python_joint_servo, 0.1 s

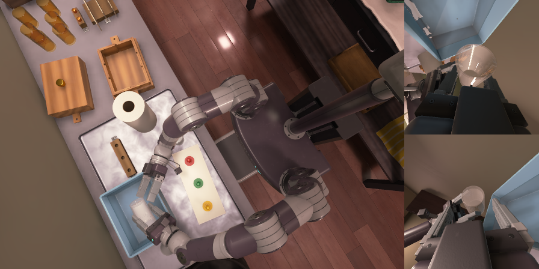R joints 4 31 41 91 -45 -87 68, 582 -70 244, 74 65 16, 47 -33 -82, 94. L joints -4 29 30 72 89 49 16, 616 -22 247, 44 -79 -44, 80 11 60, 61. Torso joints 885. Base. Camera 358 -48 1123, -8 -13 -99, -86 51 1
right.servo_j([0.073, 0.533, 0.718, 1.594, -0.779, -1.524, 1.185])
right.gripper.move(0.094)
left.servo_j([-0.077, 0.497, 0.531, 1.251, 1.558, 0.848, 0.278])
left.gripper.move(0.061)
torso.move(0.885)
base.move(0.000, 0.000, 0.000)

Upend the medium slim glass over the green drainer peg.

right.servo_j([0.041, 0.568, 0.690, 1.544, -0.750, -1.486, 1.207])
left.servo_j([-0.076, 0.498, 0.531, 1.251, 1.559, 0.849, 0.278])
left.gripper.move(0.051)
